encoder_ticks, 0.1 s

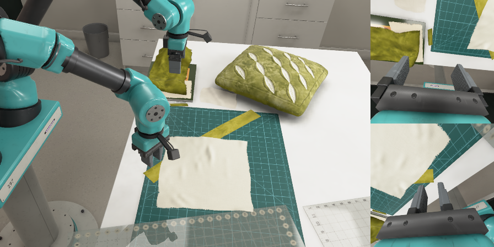R joints -17 38 101 -25 51 67, 626 -135 109, -1 -1 -100, -53 -85 1, 26. L joints -11 30 93 -22 63 22, 639 241 201, 0 0 -100, 0 -100 0, 94. Camera 788 -750 798, -8 74 -66, 99 14 3
1851,2478,3197,1758,2628,2815,26,1924,2393,3106,1795,2759,2302,94

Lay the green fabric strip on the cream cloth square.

1841,2488,3236,1751,2586,2913,26,1924,2393,3106,1795,2759,2302,94
